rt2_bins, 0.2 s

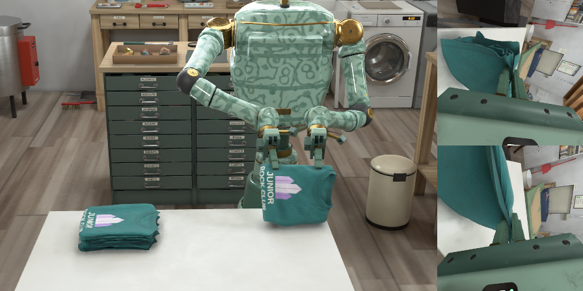R 569 -72 967, 87 8 -48, 48 4 88, 9. L 565 68 968, 87 -10 -49, 48 -7 87, 8. Base. Camera 2388 -286 1803, -92 2 -38, 2 100 1

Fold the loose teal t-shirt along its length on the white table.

0 133 128 139 127 131 128 238 133 128 139 128 130 129 239 128 128 128
